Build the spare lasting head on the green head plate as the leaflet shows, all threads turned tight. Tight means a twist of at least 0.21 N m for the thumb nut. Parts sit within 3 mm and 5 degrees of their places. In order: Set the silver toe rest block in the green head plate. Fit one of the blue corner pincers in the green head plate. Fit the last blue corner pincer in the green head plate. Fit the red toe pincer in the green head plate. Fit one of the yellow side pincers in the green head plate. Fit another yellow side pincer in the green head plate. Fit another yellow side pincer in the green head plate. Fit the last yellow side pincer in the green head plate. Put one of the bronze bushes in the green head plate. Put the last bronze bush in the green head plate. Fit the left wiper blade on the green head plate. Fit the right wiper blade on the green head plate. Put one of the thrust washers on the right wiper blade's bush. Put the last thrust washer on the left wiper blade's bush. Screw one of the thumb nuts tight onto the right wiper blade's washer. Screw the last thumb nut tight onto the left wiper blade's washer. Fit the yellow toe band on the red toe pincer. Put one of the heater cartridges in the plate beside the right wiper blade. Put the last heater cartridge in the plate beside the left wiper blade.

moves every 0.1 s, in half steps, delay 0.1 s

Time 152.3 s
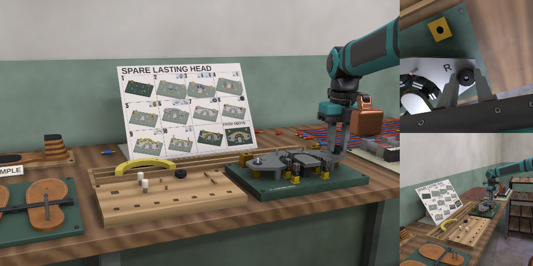C516 R594582502500600500597500523027

hold
hold
hold
R502498499500492500500
R502498499500454500500
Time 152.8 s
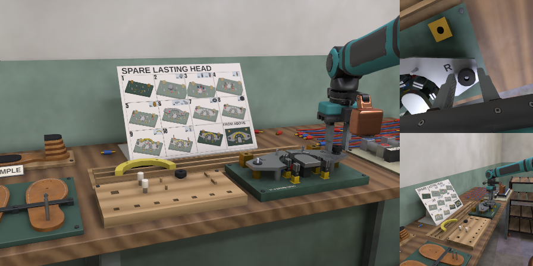C516 R594582502500600500597500525038

R500498498500410500500
R501498498500380500500
R501498498500372500500
R503496497500370500500
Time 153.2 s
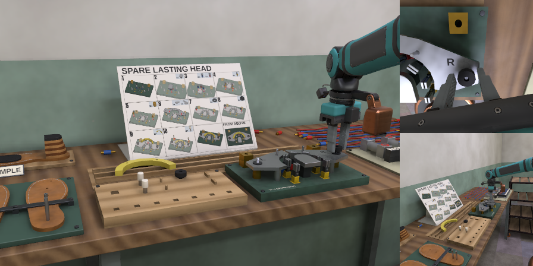C516 R594582502500600500561500579038

R502496496501370502500
R501496497501370502500
R501498498500370500500
R502498498500370500500
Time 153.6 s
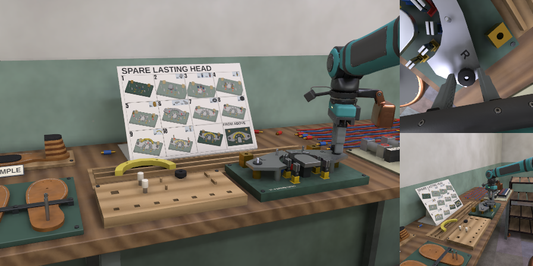C516 R594582502500600500482500598038

R500498498502370500500
R501496498502370501500
R501496498502370501500
R503498497500372500500
